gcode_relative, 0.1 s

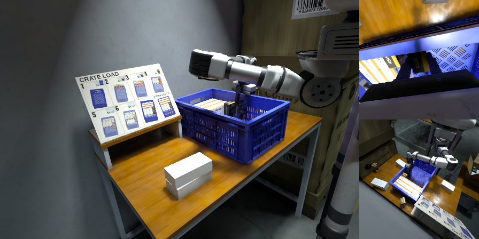R 580 -241 971, 13 -3 -99, -97 20 -14, 39. Base. Camera 173 710 1327, 62 -68 -39, -76 -64 -9

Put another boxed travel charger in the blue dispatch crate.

G91 G1 X5.9 Y-4.0 Z-4.9 A0.0 B0.0 C0.0 S34.5
